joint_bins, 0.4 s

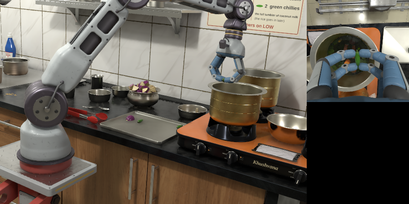R joints 40 31 71 -7 88 -128, 737 -400 240, -20 0 -98, 1 100 0, 6, tips 18 -12 130, 18 10 130, -18 9 130, -18 -9 130. Torso joints 336. Camera -476 -845 509, 83 49 -27, 53 -85 6

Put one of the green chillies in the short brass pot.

134 148 122 128 115 124 0 128 128 128 128 128 128 128 128 128 128 128 128 128
